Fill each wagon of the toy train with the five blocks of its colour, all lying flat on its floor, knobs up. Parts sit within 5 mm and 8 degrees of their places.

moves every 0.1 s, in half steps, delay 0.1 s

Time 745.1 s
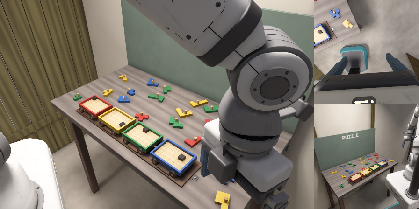C536 R529585306501600500548499412110e451475314

hold
B504500502
B513500508
B525500517
B535501526
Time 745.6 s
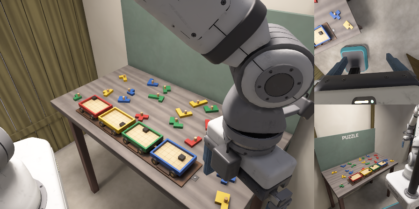C536 R531585308501600500549499413110e453475315

B539501532
B536501533
R499500501 B527501528
B515502519
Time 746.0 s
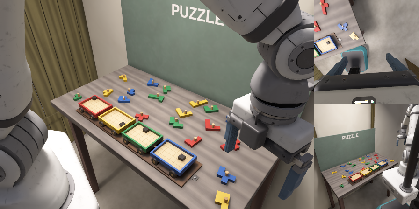C536 R544585323500600500554500416110e465475324

R497498497
R498498496
hold
hold
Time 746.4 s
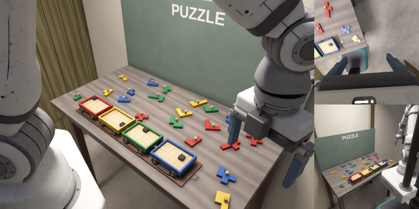C536 R546585326501600500555499417110e468475327

hold
hold
R499510504500504500460 B500500500
R497524511500508500460
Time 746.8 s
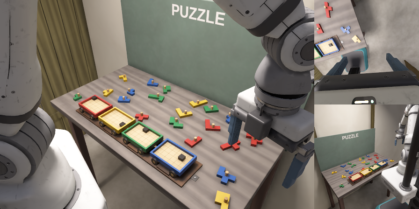C536 R546586326501600500555499416110e469475327

R495554520500516500460
R494580527500522500460
R491602533500528500460
R491612536500530500460
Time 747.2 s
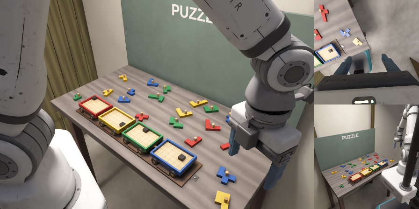C536 R545597330500600500545500411079e473477328

R491616536500530500460
R492616534500528500460
R494610533500526500468
R494602530501524499500
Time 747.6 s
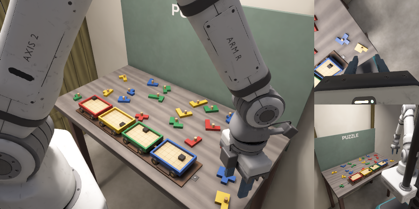C536 R543623338500600499524499403039e492487333

R495578520501518499500
R496552513500510500500
R497524506500504500500
hold
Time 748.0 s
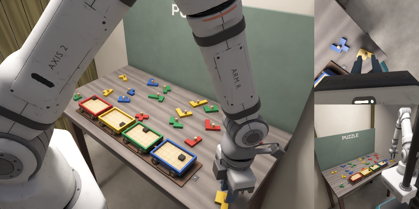C536 R543635342500600500515500401025e501494336

hold
hold
hold
R501514499
R501528499
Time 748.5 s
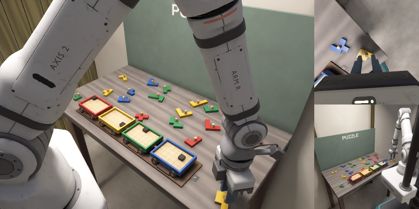C536 R543636342500600500515500401025e501494336

R500534500
R500526500500500500475
R500514500
hold
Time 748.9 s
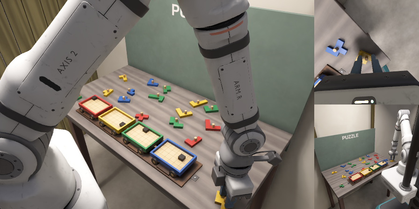C536 R543641341500600500515500401019e505498336

hold
hold
hold
R500496500
R499482501
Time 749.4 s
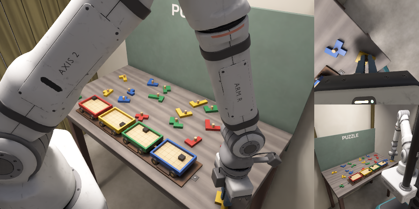C536 R543642341500600500515500401008e505498336

R494462506500498500500
R478436523500490500500
R457420542500482500500
R431436570500470500500
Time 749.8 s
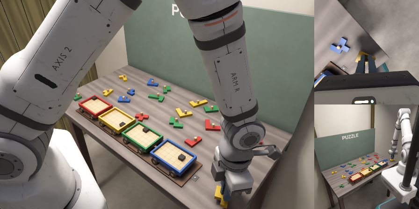C536 R541635343500600500517500402008e500493337

R412464590501462501500
R402490600501456501500
R399498603501456501500
R399500603500456500500
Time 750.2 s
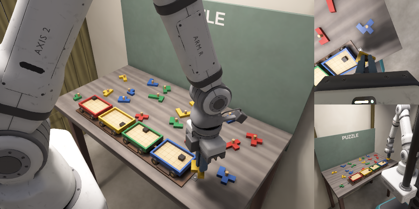C536 R525626359500600500540500408008e485484345

R401500604500456500500
R399500603501454501500
R398502604501456501500
R399502606501456501500
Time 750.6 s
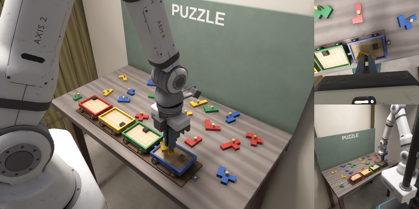C536 R505626380501600499566499425008e475482357

R399502606501456501500
R399500603501454501500
R399500603501456501500
R401500604500456503500
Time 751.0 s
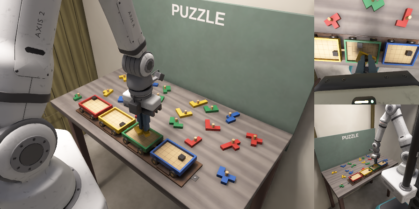C536 R482626403501600500588499452008e460483371

R405502600500458503500
R424502583501466501500
R445502558501476501500
R471500533501486501500
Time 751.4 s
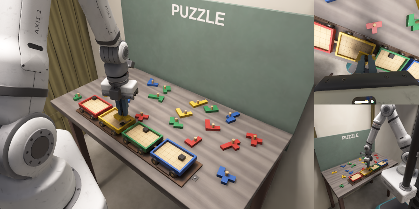C536 R465626421501600500597499476008e451485380

R489500514
R497502503
R500504500
hold
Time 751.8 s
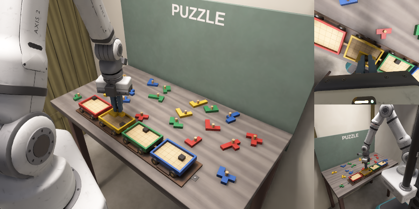C536 R462626423500600500598500481008e450486381

hold
hold
R500502500
R503506503
R503510503
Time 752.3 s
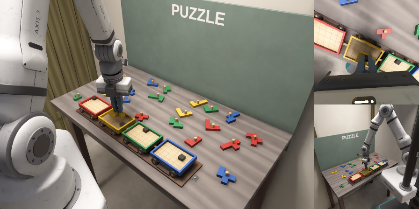C536 R462627423500600500598500480008e451486381

R503512503
R500512500
R500512500
R500512500
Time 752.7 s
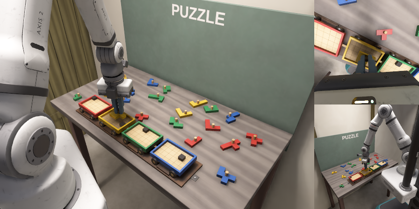C536 R463629424500600500598500480008e451487383

R500512500
R500512500
R500510500500502500500
R499510499500504500500
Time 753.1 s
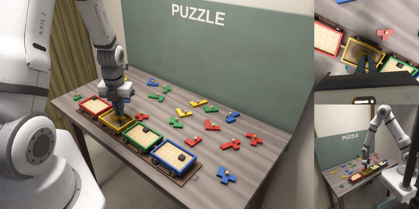C536 R463632424500600500598500480008e452489385

R500510497
R500508497500502500510
R500506500500500500508
hold
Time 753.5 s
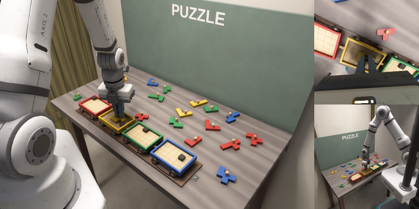C536 R463634424500600500598500479008e452490386

hold
hold
hold
R500482500
R503464500
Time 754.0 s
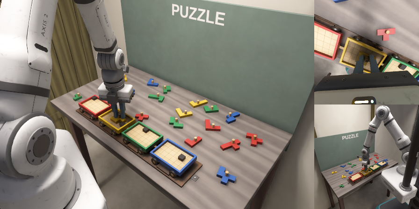C536 R463634424500600500598500479016e452490387

R516448507
R534446513501498499509
R567464528503496500500
R596484539506494500500
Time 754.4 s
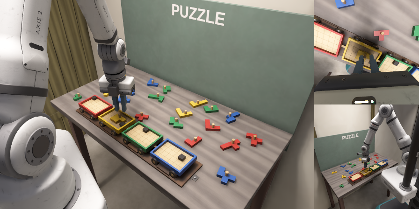C536 R466625425501600501598500479016e452486380

R616500547506494500500
R622500549504494498500
R622500549504494498500
R623500551506492497500
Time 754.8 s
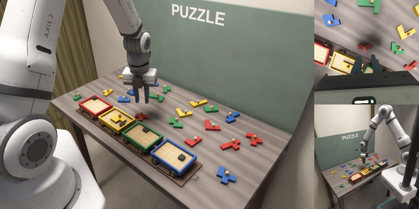C536 R490623435500600504599500484025e466491383

R623500548507492498500
R623500548507492498500
R623512548507494498500
R622526549506494497500
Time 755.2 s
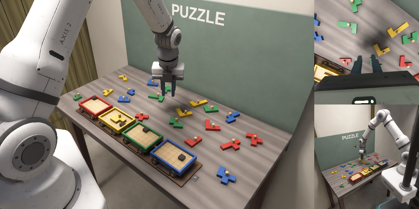C536 R511623443500600508599501488025e475497385

R614548548504494498500
R603562543504494498500
R573560531504496498500
R541542517504496498500
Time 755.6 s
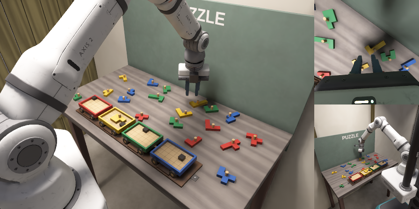C536 R537633454500599511600500493025e491517393

R516518507
R504506501501500499500
hold
hold
